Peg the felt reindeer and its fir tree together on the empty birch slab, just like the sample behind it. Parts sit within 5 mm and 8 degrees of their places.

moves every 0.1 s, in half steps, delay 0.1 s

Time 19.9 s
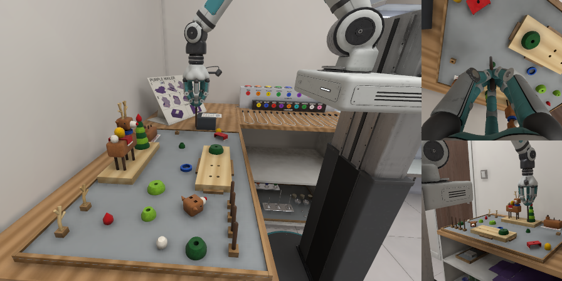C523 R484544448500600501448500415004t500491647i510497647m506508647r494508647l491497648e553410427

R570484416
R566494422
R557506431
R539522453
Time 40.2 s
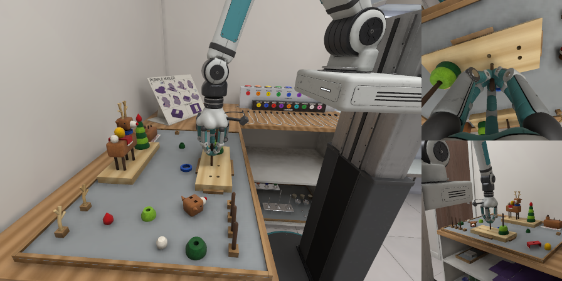C523 R499574396500600500404500471004t500490646i510497647m506508646r494508647l491497647e541418403

R502520502
R502512502
hold
hold
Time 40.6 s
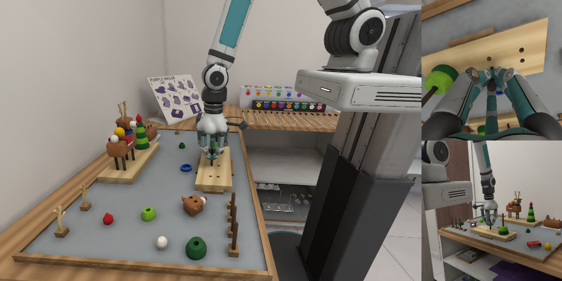C523 R499578396500600500404500471004t500490646i510497647m506508646r494508647l491497647e539421403

hold
Rt500504498i493502496m496495496r504494496l507503496
Rt500501500i499500500m500499500r500499500l501500500
Rt500499500i501500500m500501500r500501500l499500500
Rm500501500r500501500
Rt500499499i501500499m500501499r500501499l499500499
Rt500499499m501501499r499501499
Rt500495499i505498499m503504499r497504499l495498499
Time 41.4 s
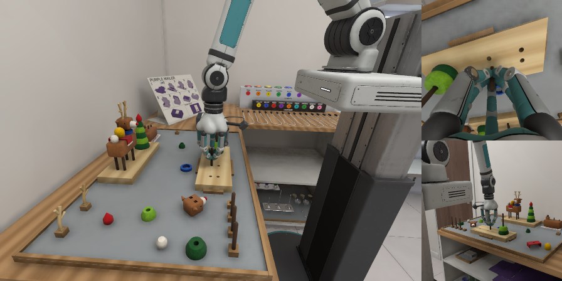C523 R499578396500600500404500471009t500488646i512496647m508510646r493510647l489496647e539421403

Rt500494500i506498499m503504500r496505499l493498499
Ri504499500r497504500l495498500
Rt500498501
R502488500
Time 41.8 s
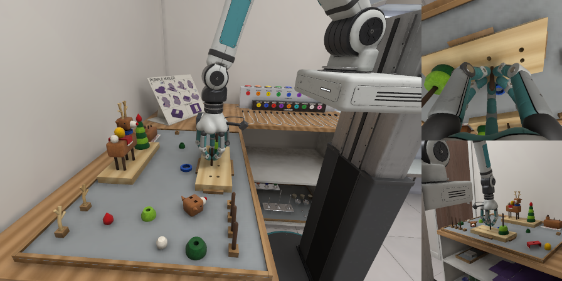C523 R499578396500600500404500471019t500482646i517495646m510514646r490514646l483494647e539421403

R502468500
R504444496t500499500i501500500l499500500
R507426491
R511430467
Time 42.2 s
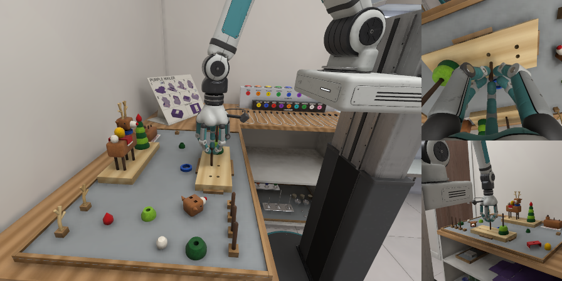C523 R499569395499600500404499471020t500482647i517495646m510514646r489514647l483494647e543416403

R517450431
R523470406
R524482398
R524490398
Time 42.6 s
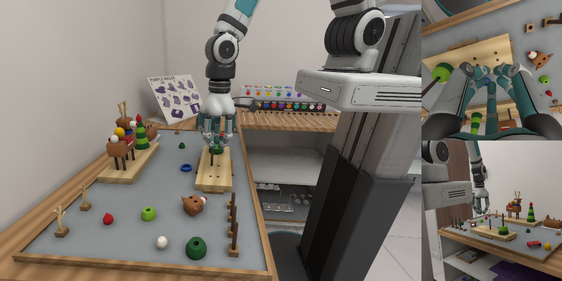C523 R504559377499600501404500471020t500481647i517495646m510514646r489514647l482494647e554410395

R526494398498502500500
R526498398
R526504398
R523512406
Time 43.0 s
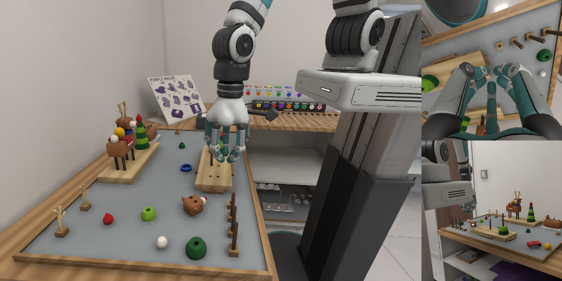C523 R508559357499600501404500472020t500481647i517495646m510514646r489514647l482494647e556411387

R522522418
R516532441
R509538471
R503532492
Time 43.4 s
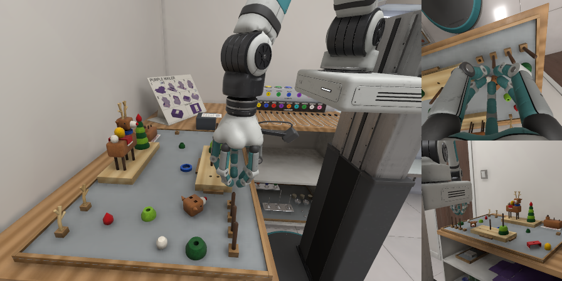C523 R512565341500600501404500472020t500481647i518495646m510514646r489514647l482494647e556416377

hold
hold
R504498502
hold
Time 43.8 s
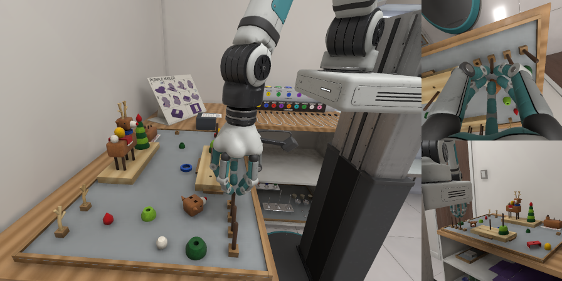C523 R512568341499600500404500472020t500481647i518495646m510514646r489514647l482494647e554418374

R502504502
R502510502
R504520502500498500500
R504530500
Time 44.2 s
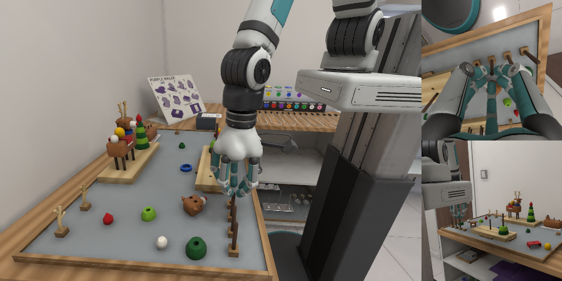C523 R512571341500600500404500471020t500481647i518495646m510514646r489514647l482494647e553420373

R502538500t500501500i499500500l501500500
R500538502t500504499i495501498m497496498r503496498l506502498
R502530504t500502500i499500500m499499500r501499500l502501500
R504516502t500504500i497501500m498497500r503497500l504501500
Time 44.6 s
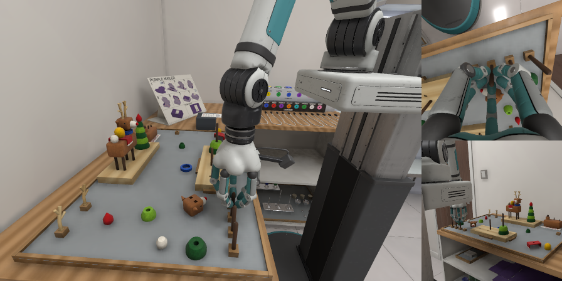C523 R512578341500600500404500471016t500484646i515495646m509513646r490513646l485495646e549424371

Rt500504501i497501501m498498501r502497501l503501501
R502498502t500505500m498497500l505501500
Rt500505500i495501500m497496500r503496500l505502500
Rt500506500i495502500m497496500r503495500l506502500
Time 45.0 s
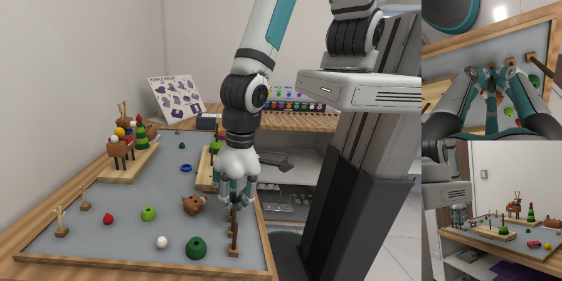C523 R512580341500600500404500471009t500488647i513496647m507510647r493510647l488496647e548426370

Rt500506499i495502499m497496500r504495499l507502500
Rt500501499i493502500m500500499r501499499l505501501
R502490502t500505497i495501497m497495497r504495496l506502496
R502470502t500508495i491503493m494491493r507491493l511503491
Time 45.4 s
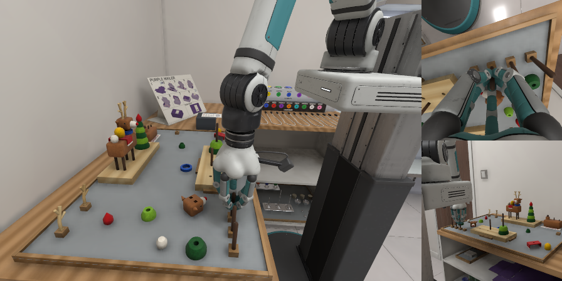C523 R512579341500600500404500471007t500490648i510497649m507510648r493510648l490497650e548426370

R502444504t500511494i487504490m491487491r509487491l515505489
R503424510500502500500
R499426532500506500500l514504491
R496442566500512500500m492489493
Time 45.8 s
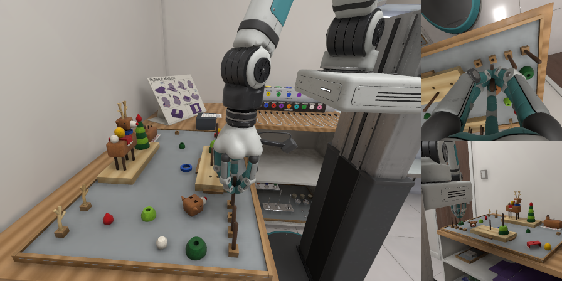C523 R512567342499600500404499472004t500491647i510497647m507509647r494508647l491498648e553419374

R491462592500518500500
R488474603500520500500
R488484605500520500500
R490488606500518500500
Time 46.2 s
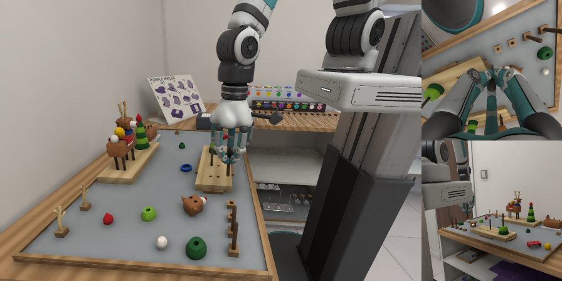C523 R510559361499600499401499484004t500491647i510497647m507509647r494508647l491498647e557411387

R492492606502518500500
R492496606502520500500
R491504600502518500500m491489492
R492514588500516500500
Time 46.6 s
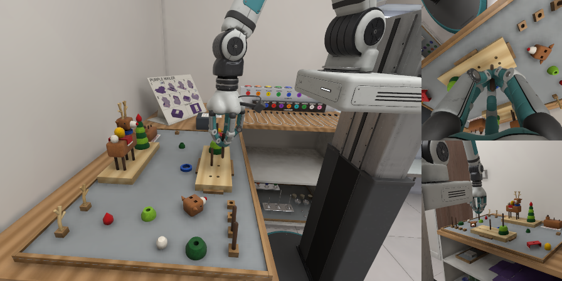C523 R507558384500600499400500499004t500491647i510497647m507509647r494508647l491498648e557408398

R496524566500510500500
R498532538502506500500
R498528516
R501514506
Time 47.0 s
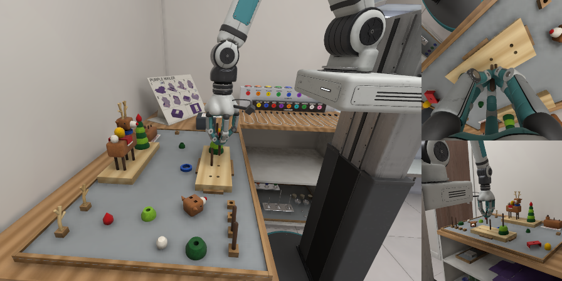C523 R505565396500600500400500506004t500491647i510497647m506509647r494508647l491498648e550411404

R504502502
hold
hold
R502522502
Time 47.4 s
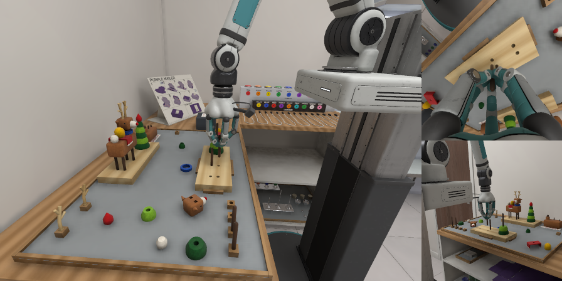C523 R506565396500600500400500506004t500491647i510497647m506509647r494508647l491498648e550411404

R502544502
R502540502
R502520502498500502500i488505493r509489492
R504510502
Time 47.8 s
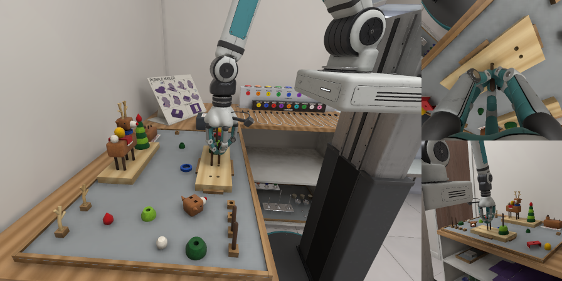C523 R506573396500600500400500506004t500491647i510497647m506509647r494508647l491498648e545415403

R504512502
R502518500
R500522500
R502514502
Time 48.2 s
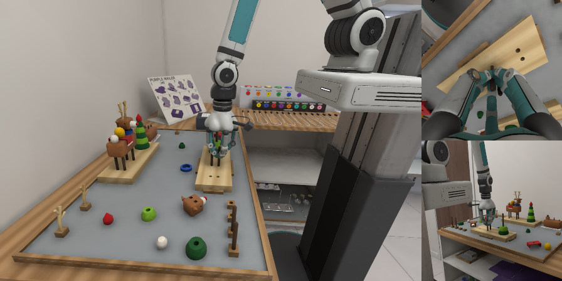C523 R506577396499600499400499506004t500491647i510497647m506509647r494508647l491497647e541419402

hold
hold
hold
Rt500507496i491503494m493491493r507492494l510504494
Rt500502499i497501498m497497498r502497498l503501498
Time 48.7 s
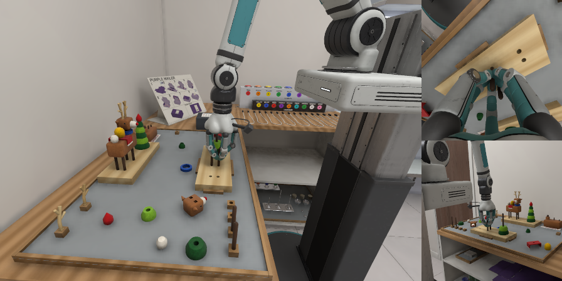C523 R506577396499600499400499506005t500491647i510497647m506509647r494509647l491497648e541419402

Rt500499500i501500500m500501500r499500500l499500500
hold
Rt500499500i501500500m501501500r500501500
Rl500500499
Rt500497499i503499499m502502499r499503499l498499499
Rt500494499i506498499m504505499r496506499l494498499
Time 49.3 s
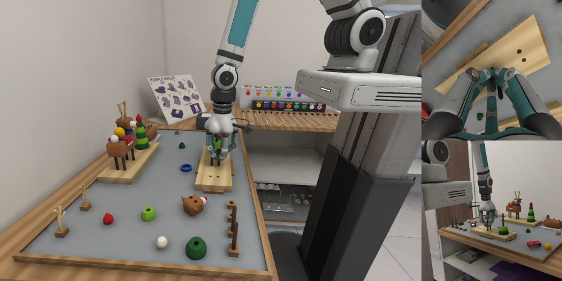C523 R506578396499600499400499506009t500489647i512497647m508511647r493510648l489497648e541419402

Rt500494499r496505499l494498499
Rt500496500i503499500m502502500r498503500l496498500
R502494502
R502478502r500499500
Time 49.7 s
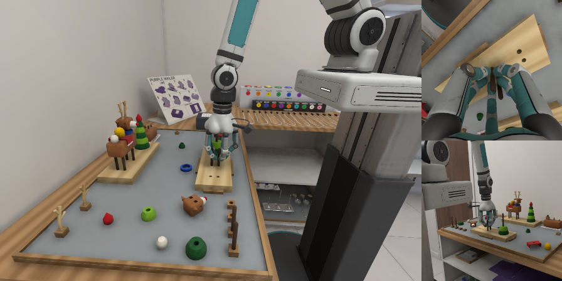C523 R506578396499600499400499506020t500483646i517495646m511515646r489515646l484495646e541419402

R502456500t500499500i501499500m500501500r499500500l499499500
R503436494m500501500
R504426482500498500500r500501500
R507440450500494500500
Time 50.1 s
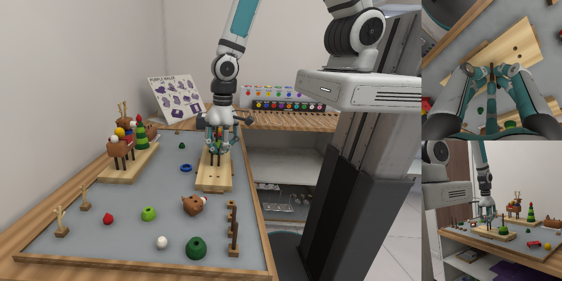C523 R506569395499600499400499506021t500482647i517494646m511515646r489515647l483494647e547413403

R508460418500490500500
R507478400500490500500
R510486396500490500500
R512492397500488498500
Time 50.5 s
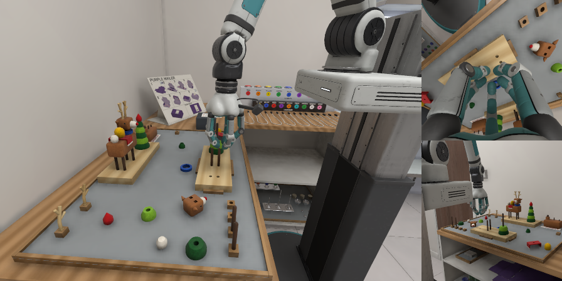C523 R507560380499600500400499500021t500482646i518494646m511515646r489515647l483494647e556409397

R512494399500488498500
R510496398498488500500
R510498398498488500500
R510502398498488500500
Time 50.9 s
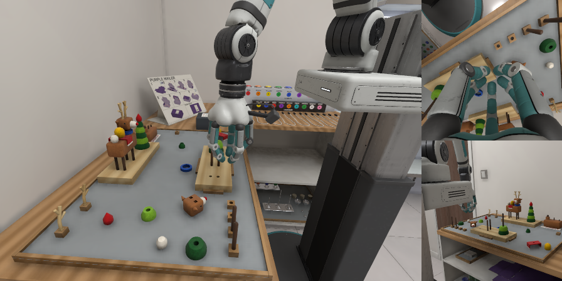C523 R509559354500600500401500490021t500482646i518494646m511515646r489515647l483494647e557412383

R509508400500490500500
R508518412500492500500
R509528429498492500500
R506534456
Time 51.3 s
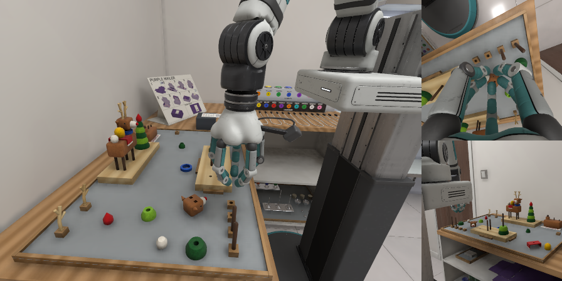C523 R511561336500600501401500483021t500482646i518494646m511515646r489515647l483494647e557416374

R504536482
R502522498
R502506502
hold
